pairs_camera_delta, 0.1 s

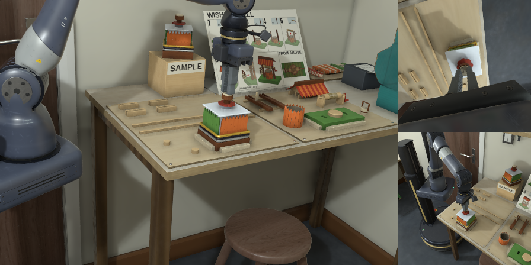R 74 -113 1194, -8 92 39, 55 37 -75, 14. Base. Camera 507, 7 -92 -39

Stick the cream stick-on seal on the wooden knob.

position x=+0 y=+2 z=+1 rotation rx=-0.1 ry=+0.0 rz=+0.1
